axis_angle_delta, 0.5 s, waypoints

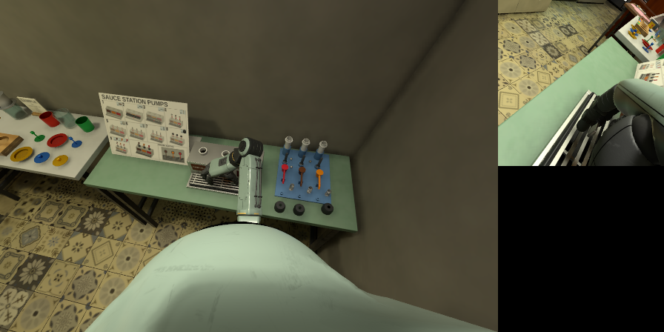R 565 44 51, 5 0 -100, 19 98 1, 107, tips 20 -9 148, 27 105 151, 5 129 149, -16 113 145. Base. Head -8 56. Camera 100 -10 845, 55 -8 -83, -14 -99 0

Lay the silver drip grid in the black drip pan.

position: 0.0 -0.2 -0.7; rotation: 0.98 0.20 0.00 1.4; gripper: 9.2; thumb: -0.1 1.2 0.2; index: 0.0 0.0 0.0; middle: 0.1 -1.3 0.2; ring: 0.0 0.0 0.0
base: 0.0 0.0 0.0
